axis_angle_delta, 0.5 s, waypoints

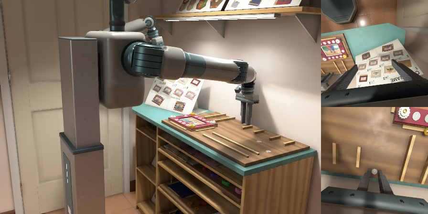R 784 -37 30, 4 0 -100, 0 100 0, 27. L 525 465 314, 30 0 -95, 1 100 0, 128. Base. Camera -429 -1198 524, 48 84 -25, 87 -50 2

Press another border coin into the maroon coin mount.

right position: 0.0 0.0 -0.2; rotation: -0.70 0.70 -0.14 0.3; gripper: 1.8
left position: 0.0 0.0 0.0
base: 0.0 0.0 0.0
